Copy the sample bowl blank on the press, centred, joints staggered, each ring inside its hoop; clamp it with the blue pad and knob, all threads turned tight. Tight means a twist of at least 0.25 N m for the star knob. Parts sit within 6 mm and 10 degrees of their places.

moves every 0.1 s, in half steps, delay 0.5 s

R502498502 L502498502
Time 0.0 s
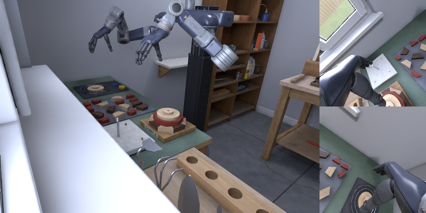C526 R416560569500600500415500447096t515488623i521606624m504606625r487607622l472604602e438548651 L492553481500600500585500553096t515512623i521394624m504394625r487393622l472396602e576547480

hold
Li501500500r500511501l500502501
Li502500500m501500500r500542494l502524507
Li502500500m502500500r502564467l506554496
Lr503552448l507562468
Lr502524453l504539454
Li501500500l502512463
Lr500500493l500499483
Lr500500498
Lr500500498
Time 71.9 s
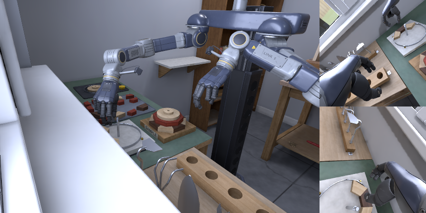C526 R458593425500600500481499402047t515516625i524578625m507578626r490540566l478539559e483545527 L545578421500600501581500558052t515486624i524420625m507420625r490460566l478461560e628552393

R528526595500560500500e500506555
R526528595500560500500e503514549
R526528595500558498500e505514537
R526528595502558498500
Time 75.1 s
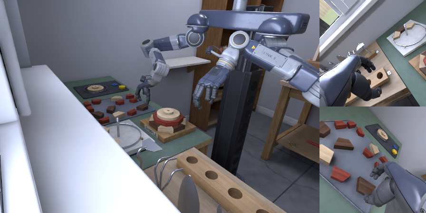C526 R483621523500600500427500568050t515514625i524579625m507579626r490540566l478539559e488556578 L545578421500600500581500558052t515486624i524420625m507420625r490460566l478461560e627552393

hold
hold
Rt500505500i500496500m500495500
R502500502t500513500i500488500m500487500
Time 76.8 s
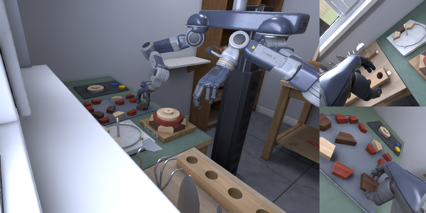C526 R483629523500600500427500568033t516523624i524572625m507572625r491540561l479539555e489560577 L545578421500600500581500558052t515486624i524420625m507420625r490460566l478461560e627552393

R502416500t504540483i497479494e473416492
R502406502e473390488
R502404500t504539484i497480494m499479492r500502499l500501499e480376487
R502406500e494370487
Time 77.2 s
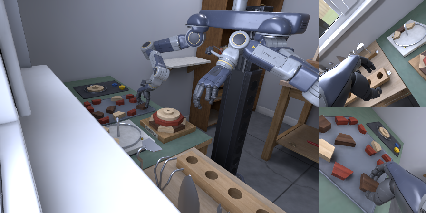C526 R483624523500600500427500568033t516523624i525571625m507572625r491540558l479540553e489558578 L545578421500600500581500558052t515486624i524420625m507420625r490460566l478461560e627552393

R502410500e505388493
R502430500
R502452502e507482509
R502478502e503504507
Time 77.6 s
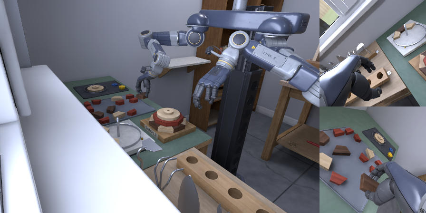C526 R483605523500600500427500568033t516523624i524572625m506571625r490541557l479541551e484536576 L545578421500600500581500558052t515486624i524420625m507420625r490460566l478461560e628552393

hold
hold
hold
hold
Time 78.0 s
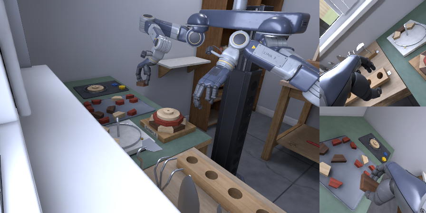C526 R483590523500600500427500568033t516523624i523572625m506571625r490542556l478541551e485520576 L545578421500600500581500558052t515486624i524420625m507420625r490460566l478461560e628552393

Re498520502
Re495546503
Re495548505
Rt503540484i498479494r500501499
hold
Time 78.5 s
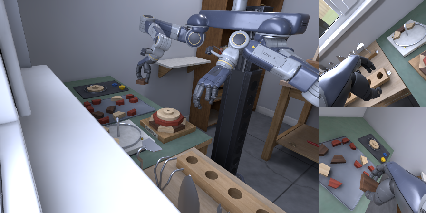C526 R483589523500600500427500568033t516523624i523572625m506571625r490542556l478541551e485521577 L545578421500600500581500558052t515486624i524420625m507420625r490460566l478461560e627552392

R502498500
hold
hold
hold
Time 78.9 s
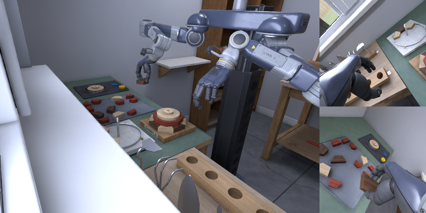C526 R483589523500600500427500568033t516523624i523572625m506571625r490542556l478541551e485528578 L545578421500600500581500558052t515486624i524420625m507420625r490460566l478461560e628551393

B499501504
B497503515
B495505531
B492508545
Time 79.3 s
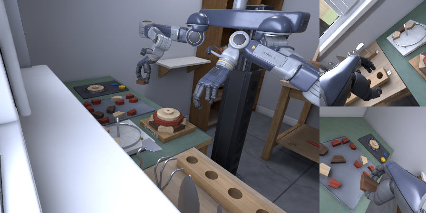C526 R483589523500600500427500568033t515523624i523572625m506572625r490543556l478541551e485528578 L545578421500600500581500558052t515486624i524420625m507420625r490460566l478461560e628551393

B490510557
B489512565
B488512568
B488512567
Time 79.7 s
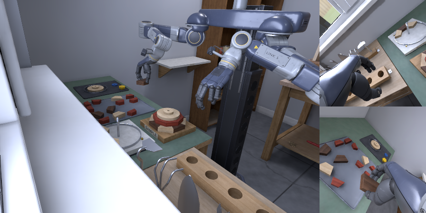C526 R484589517500600500424500565033t515523624i523572625m506572625r490543556l478541551e484528572 L551578419500600500578500562052t515486624i524420625m507420625r490460566l478461560e635551394

B489511562
B491509553
B493507541
B495504526
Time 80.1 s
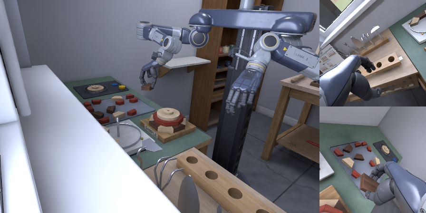C526 R494589494500600500413500549033t515523624i523572625m506572625r490543556l478541551e482528548 L578578410500600500565500576052t515486624i524420625m507420625r490460566l478461560e665551402

hold
hold
hold
hold
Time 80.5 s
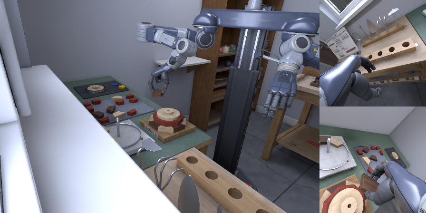C526 R505589476500600500406500534033t515523624i523572625m506572625r490543556l478541551e485528527 L602578407500600500552500585052t515486624i524420625m507420625r490460566l478461560e689551413

hold
R500500500
R484506496500506500500e503486496
R465516489500514500500e503470494
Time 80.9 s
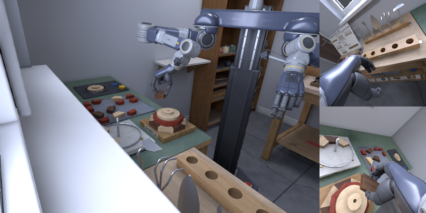C526 R506589475500600500406500533033t515523624i523572625m506572625r490543556l478541551e485528526 L604578407500600500551500586052t515486624i524420625m507420625r490460566l478461560e691551415

R442526479500522500500e506454485
R424532470500528500500e508456475
R416534467500530500500e504486472
R414536467498532500500e500516472
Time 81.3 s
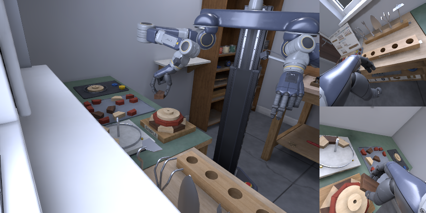C526 R505590474500600500406500534033t515523624i523572625m506572625r490543556l478541551e485527526 L605578407500600500551500586052t515486624i524420625m507420625r490460566l478461560e691551414

R414538467498532502500
R414536467500532502500t503539484
R416538465500532502500
R416538467500530500500
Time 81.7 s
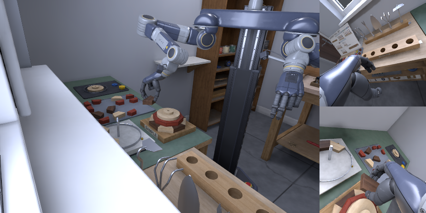C526 R489596468500600500415500552033t515523624i523572625m506572625r490543555l478541551e487520521 L604578407500600500550500586052t515486624i524420625m507420625r490460566l478461560e691551414

R418536467500530500500e513536439
R426534471500528502500
R448530480500520502500
R473526490500510502500
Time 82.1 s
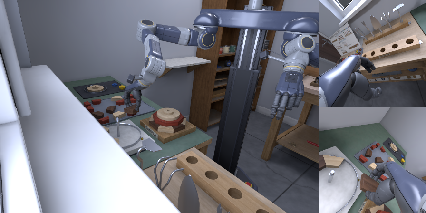C526 R470605460500600500430500572033t515523624i523572625m506572625r490543555l478541551e487528513 L604578407500600500551500586052t515486624i524420625m507420625r490460566l478461560e691551415

R490516497500504502500
hold
hold
hold
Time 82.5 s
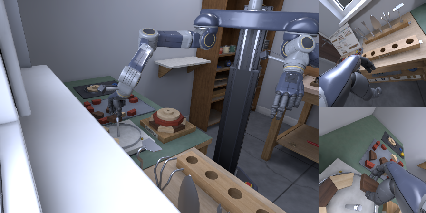C526 R454613453500600500446500584033t515523624i523572625m506572625r490543555l478541551e490536501 L604578407500600500550500586052t515486624i524420625m507420625r490460566l478461560e691551414

R502502502
R500506500498498500500
R500512500
R502518502
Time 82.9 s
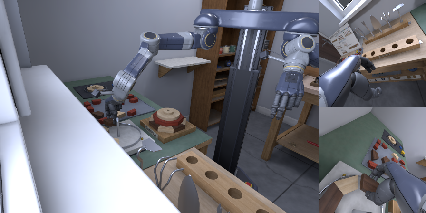C526 R453615453500600500447499585033t515523624i523572625m506572625r490543555l478541551e491538499 L604578407500600500551500586052t515486624i524420625m507420625r490460566l478461560e691551414

R502522502
R502520502
R502514502
R500508502
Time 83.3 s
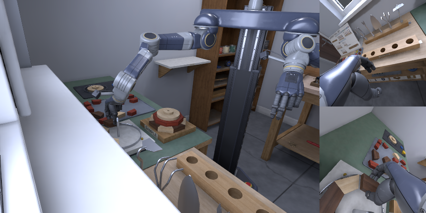C526 R452617452500600500447500585033t515523624i523572625m506572625r490543555l478541551e491539499 L604578407500600500551500586052t515486624i524420625m507420625r490460566l478461560e691551414

R498504502500494500500
R496500501500488500500t502530490i498484496m500484495
R496498501t501511498i499494499m500494499
Rt500499500i500501500m500501500
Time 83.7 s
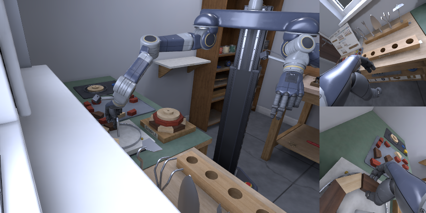C526 R452621453500600500447500585033t515523624i523572625m506572625r490543555l478541551e492542499 L604578407500600500551500586052t515486624i524420625m507420625r490460566l478461560e691551414

Rt500498500i500502500m500502500
Rt500498500i500503500m500503500
Rt500497500i500504500m500504500
Rt500494500i500505500m500504500r500498504l500500503
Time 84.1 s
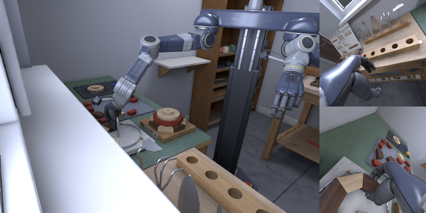C526 R451622453500600500442500582034t515523624i523572625m506572626r490543555l478541551e492542499 L604578407500600500551500586052t515486624i524420625m507420625r490460566l478461560e691551414

Rt500497500i501502500m500501499r500499503l500499503
Ri501499500r500498507l501498506
Rr500499504l500499504
Rt501501500l500500503
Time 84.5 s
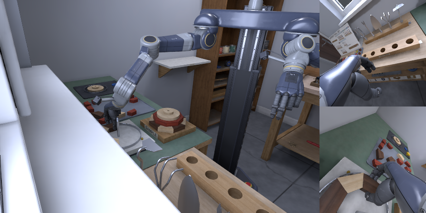C526 R451622452500600500442500582041t515519624i523575625m506575626r490543555l478541551e492542499 L604578407500600500551500586052t515486624i524420625m507420625r490460566l478461560e691551414

Rr500500502l500500502
hold
R502496502r500500502l500500502
R502480502r500500502
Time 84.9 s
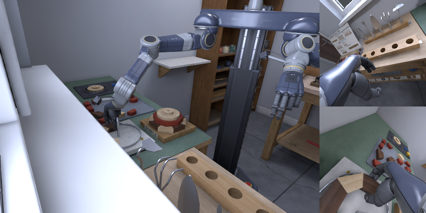C526 R451622453500600500442500582045t514516624i524577625m506576625r490541562l479540556e492542499 L604578407500600500551500586052t515486624i524420625m507420625r490460566l478461560e691551414

R501462508t500497500i500503500m500503500l500500501e495472509
R498464538500506500500r500500502l501499501
R493476572500512500500t500498500
R492490594500516500500
R491498602500518500500e483488576
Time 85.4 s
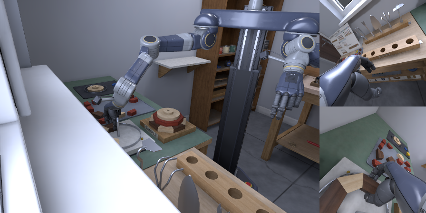C526 R451620453500600500442500582044t515517624i524576625m506576625r490540564l478540559e491541500 L604578407500600500551500586052t515486624i524420625m507420625r490460566l478461560e691551414

R491504602500518500500e487490571
R491504602500518498500
R491502602500520498500
R491502602500520500500
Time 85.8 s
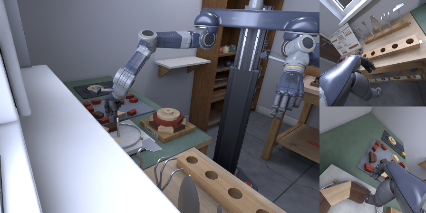C526 R450615466499600500449500586049t515515624i524579625m506579625r490540566l479539560e487536512 L604578407500600500551500586052t515486624i524420625m507420625r490460566l478461560e692551415

R493502602502518500500e504490565
R493502602502518500500
R491502602500520500500
R491504602500520500500
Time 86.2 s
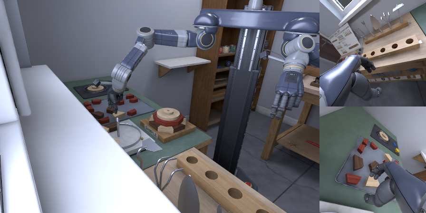C526 R447616488500600499461500592049t515515624i524579625m506579625r490540566l479539560e485534529 L604578407500600500551500586052t515486624i524420625m507420625r490460566l478461560e691551415

R491504602500518500500e515494559
R493504602500518500500e519494551
R493502602500518500500e520498554
R493502600500518500500e521500548
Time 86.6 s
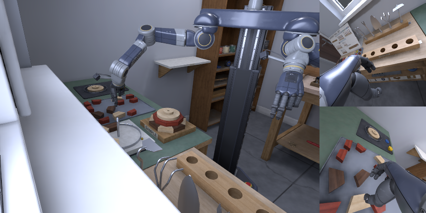C526 R445617510500600500475500597049t515515624i524579625m506579625r490540566l479539560e487533545 L604578407500600500551500586052t515486624i524420625m507420625r490460566l478461560e691551415

R491502598500518500500e520498541
R493502590500518500500
R495510562502512500500
R499520532502506500500
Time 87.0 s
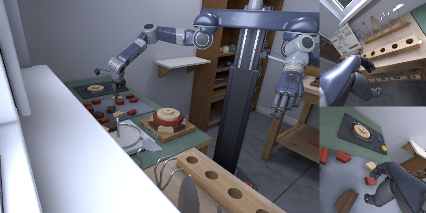C526 R443618532500600500489500599049t515515624i524579625m506579625r490540566l479539560e491532558 L604578407500600500551500586052t515486624i524420625m507420625r490460566l478461560e691551415

R500514512
R501504504
hold
hold
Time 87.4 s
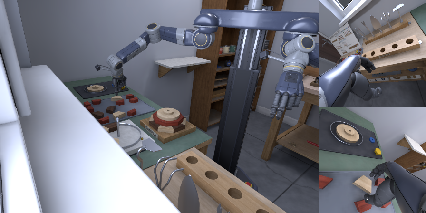C526 R441619551500600500501500600050t515515624i524579625m506579625r490540566l479539560e495533566 L604578407500600500551500586052t515486624i524420625m507420625r490460566l478461560e691551414

hold
hold
hold
R502496498
hold
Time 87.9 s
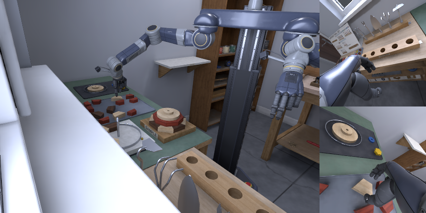C526 R441621552500600500502500600050t515515624i524579625m506579625r490540566l479539560e496534566 L604578407500600500551500586052t515486624i524420625m507420625r490460566l478461560e691551414

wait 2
R502512500
R504526501
R504532499
R502528498498498500500
R502516500
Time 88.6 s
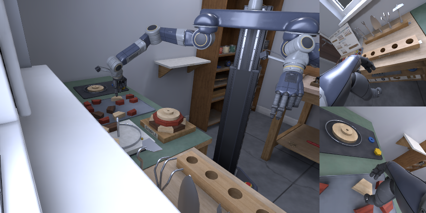C526 R441621552500600500502500600050t515515624i524579625m506579625r490540566l479539560e495534566 L604578407500600500551500586052t515486624i524420625m507420625r490460566l478461560e691551414

R502504502500500500500
hold
Rt500505500i500496500m500496500
Rt500513500i500488500m500488500
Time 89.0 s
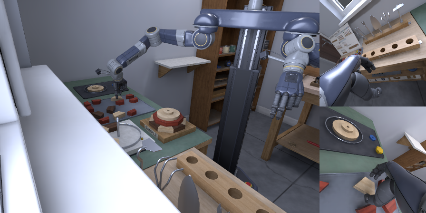C526 R441627552500600500502500600050t515515624i524579625m506579625r490540566l479539560e495538565 L604578407500600500551500586052t515486624i524420625m507420625r490460566l478461560e691551414

R502500500i500488500
Rt500501500i500499500m500499500
Rt501517496i498494498m500495498r500500498l500500499
Rt503533488i498486495m499487494r500500497l500500497
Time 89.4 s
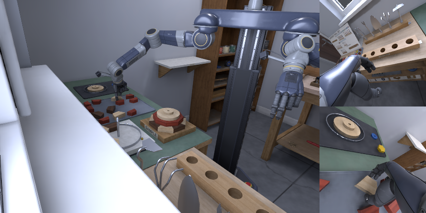C526 R441628552500600500501500600048t515515624i524578625m506579625r490540566l479539560e495539565 L604578407500600500551500586052t515486624i524420625m507420625r490460566l478461560e691551414

Rt505543482i497479494m499480492l501500497
Ri498478493r500500497
Rt505541482i498476493m499478492r500500497l501501497
Ri498476493
Rr500500497
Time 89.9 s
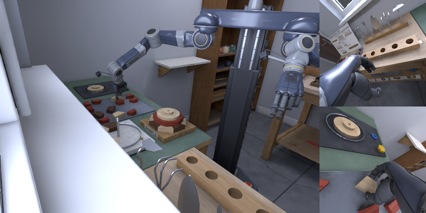C526 R441628552500600500501500600035t515522624i524572625m506573625r490540565l479539559e495539565 L604578407500600500551500586052t515486624i524420625m507420625r490460566l478461560e691551414

R502494500r499500497l500500498
R504476501e501480504
R505458497500498502500r500501497l500500498e501468506
R506454485500488500500
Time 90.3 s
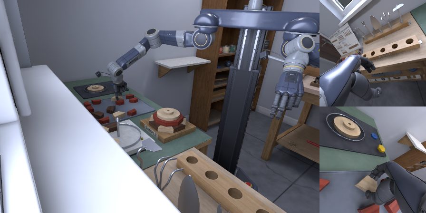C526 R441629552500600500501500600033t515524624i524572625m506572625r491540562l479540556e495539565 L604578407500600500551500586052t515486624i524420625m507420625r490460566l478461560e691551414

R511462469500474500500
R513476453500458500500t504541482i497477493r499501499l500501499
R515486442500448500500e500472498
R518490436500444500500
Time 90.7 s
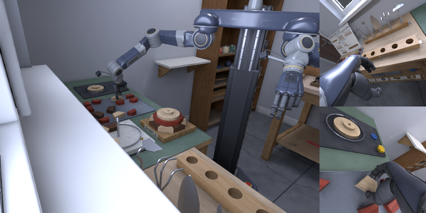C526 R441625552500600500501500600033t515524624i524572625m505572625r490540559l479540553e495535566 L604578407500600500551500586052t515486624i524420625m507420625r490460566l478461560e691551414

R518490432500442500500t504540483m500479492r500501499l500501499
R518490432500440500500
R518490434498440500500e499478494
R518490434498442500500
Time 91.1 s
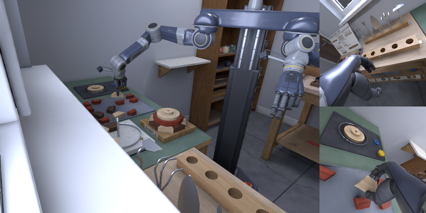C526 R443619544500600500477500597033t515524624i523572625m505572625r490541557l479541552e496529567 L604578407500600500551500586052t515486624i524420625m507420625r490460566l478461560e691552414

R518490432500442502500t504539484i498478494m500480492r500501500
R520490432500442502500
R518490434498442500500e499484494
R518490434498442500500e498482490
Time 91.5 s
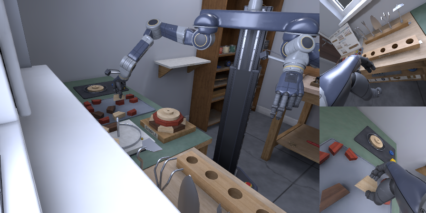C526 R446617529500600500437500578033t515524624i523572625m506572625r490542556l478542551e496525566 L604578407500600500550500586052t515486624i524420625m507420625r490460566l478461560e691552414

R518490434500442500500t503538485e498484490
R518490434500442500500i498479494m499481493e498486490
R518488434498442500500t503537485e498488490
R518490434498442500500e497488491
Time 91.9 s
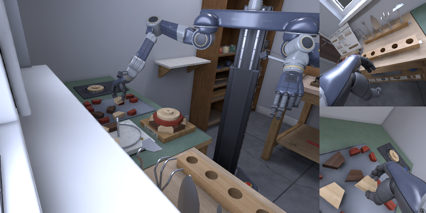C526 R450615514500600500410500543033t515524624i523572625m506572625r490543556l478542551e496521565 L604578407500600500551500586052t515486624i524420625m507420625r490460566l478461560e691551414

R518490434498442500500e495486481
R518490434498442502500t504539484i498478494m499480492e493482477
R518490434500442502500e492480473
R518490434500442500500e492486474
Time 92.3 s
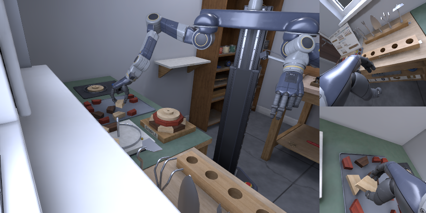C526 R454613499500600501400500500033t515524624i523572625m506572625r490543556l478542551e495518563 L604578407500600500551500586052t515486624i524420625m507420625r490460566l478461560e691551414

R518488434498442498500e491500478
R516490434498442500500t504538485i498479494e489510478
R516490436500442500500e486508470
R515490442500446502500t504536486m500481493e487518478
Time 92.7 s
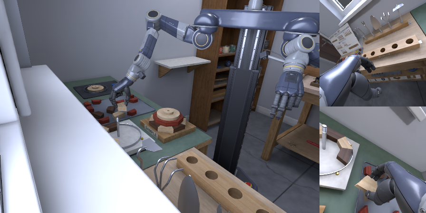C526 R458612484500600500410500457033t515524624i524572625m506572625r490543556l478542551e494514558 L604578407500600500551500586052t515486624i524420625m507420625r490460566l478461560e691551414

R514490447498450502500e487554494
R515498454498456500500
R514504460500460500500t504537485
R511518469500472502500
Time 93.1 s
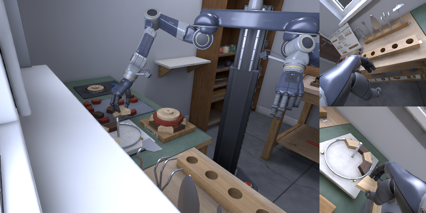C526 R461610469500600500437500423033t515524624i524572626m506572625r490543556l478542551e491514552 L604578407500600500550500586052t515486624i524420625m507420625r490460566l478461560e691551414

R506534485
R503530496500498500500
R502514500
R502500502
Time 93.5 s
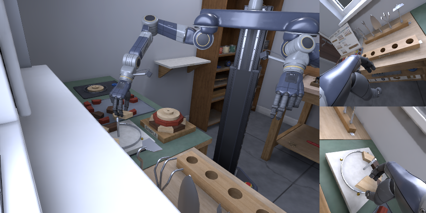C526 R464609458500600500468500405033t515523624i524572626m506572625r490543556l478542551e489526551 L604578407500600500551500586052t515486624i524420625m507420625r490460566l478461560e691551414

hold
hold
hold
R500500502
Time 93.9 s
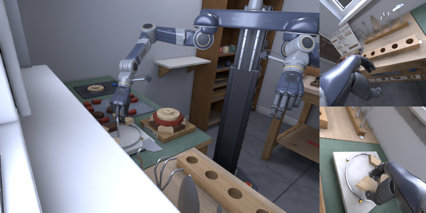C526 R465615454500600500476500403033t515523624i524572626m506572625r490543556l478542551e488533549 L604578407500600500551500586052t515486624i524420625m507420625r490460566l478461560e691551414

R497502504500502500500
R497502506
R499504506500502500500
R501512504e499500496
R502520502
